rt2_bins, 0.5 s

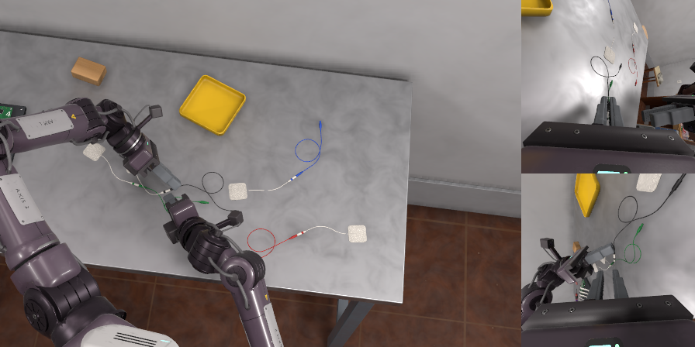R 369 336 91, 16 78 -60, -13 -59 -80, 15. L 415 386 40, 21 -77 -60, -35 -63 69, 4. Camera 62 -177 1634, 29 26 -92, 74 -67 4

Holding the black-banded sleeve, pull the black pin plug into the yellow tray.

0 132 147 100 128 128 128 219 130 129 129 119 135 136 254
